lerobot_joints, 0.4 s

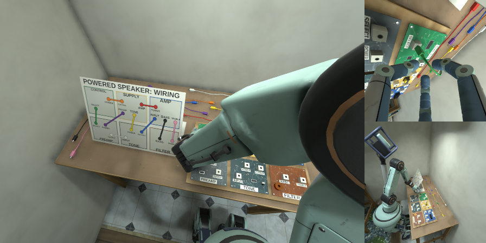R joints -47 15 140 -93 42 136, 339 183 110, 60 -20 -77, 79 -1 62, 26, tips 0 -20 146, 19 11 147, -18 11 147. Torso joints 243. Base. Camera 42 224 677, 53 11 -84, 20 -98 0
{"j1.pos": -47.3, "j2.pos": 15.5, "j3.pos": 139.7, "j4.pos": -92.8, "j5.pos": 41.7, "j6.pos": 135.9, "grip.pos": 19, "thumb_x.pos": 0.0, "thumb_y.pos": -20.5, "thumb_z.pos": 146.4, "index_x.pos": 18.7, "index_y.pos": 11.1, "index_z.pos": 146.6, "middle_x.pos": -18.5, "middle_y.pos": 10.7, "middle_z.pos": 146.8, "t1.pos": 243.5, "forward.pos": 0.0, "left.pos": 0.0, "turn_left.pos": 0.0}

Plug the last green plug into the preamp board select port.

{"j1.pos": -41.1, "j2.pos": 15.3, "j3.pos": 135.4, "j4.pos": -91.7, "j5.pos": 39.7, "j6.pos": 94.5, "grip.pos": 19, "thumb_x.pos": 0.0, "thumb_y.pos": -20.7, "thumb_z.pos": 146.5, "index_x.pos": 18.2, "index_y.pos": 10.9, "index_z.pos": 146.6, "middle_x.pos": -18.3, "middle_y.pos": 10.5, "middle_z.pos": 146.9, "t1.pos": 243.4, "forward.pos": -0.1, "left.pos": 0.1, "turn_left.pos": 0.0}
